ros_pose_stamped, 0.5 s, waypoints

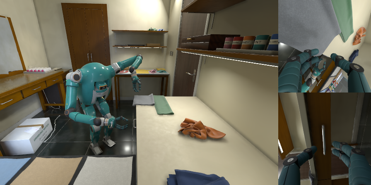R 624 -65 724, 68 73 -8, -5 -6 -100, 40, tips 0 -29 145, 12 28 146, -12 28 146. L 475 223 916, 62 -22 -75, 77 0 64, 30, tips 0 24 146, 12 -23 147, -12 -23 146. Base. Camera 1329 -631 1347, -66 67 -36, 71 71 1
right_pose: {position: {x: 0.6242, y: -0.0646, z: 0.7242}, orientation: {x: -0.682, y: 0.270, z: -0.251, w: 0.631}}
right_gripper: {position: 0.0396}
right_thumb: {thumb_x: 0.0000, thumb_y: -0.0289, thumb_z: 0.1454}
right_index: {index_x: 0.0115, index_y: 0.0280, index_z: 0.1465}
right_middle: {middle_x: -0.0115, middle_y: 0.0276, middle_z: 0.1463}
left_pose: {position: {x: 0.4748, y: 0.2230, z: 0.9160}, orientation: {x: 0.687, y: 0.634, z: 0.164, w: 0.314}}
left_gripper: {position: 0.0305}
left_thumb: {thumb_x: 0.0000, thumb_y: 0.0245, thumb_z: 0.1456}
left_index: {index_x: 0.0115, index_y: -0.0231, index_z: 0.1466}
left_middle: {middle_x: -0.0115, middle_y: -0.0231, middle_z: 0.1465}
base: {forward: 0.0000, left: 0.0000, turn_left: 0.000}

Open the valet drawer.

right_pose: {position: {x: 0.6496, y: -0.0382, z: 0.7242}, orientation: {x: -0.683, y: 0.270, z: -0.251, w: 0.631}}
right_thumb: {thumb_x: 0.0000, thumb_y: -0.0290, thumb_z: 0.1453}
right_index: {index_x: 0.0115, index_y: 0.0280, index_z: 0.1464}
right_middle: {middle_x: -0.0115, middle_y: 0.0277, middle_z: 0.1462}
left_gripper: {position: 0.0306}
left_thumb: {thumb_x: 0.0000, thumb_y: 0.0246, thumb_z: 0.1457}
left_index: {index_x: 0.0115, index_y: -0.0230, index_z: 0.1468}
left_middle: {middle_x: -0.0115, middle_y: -0.0232, middle_z: 0.1468}
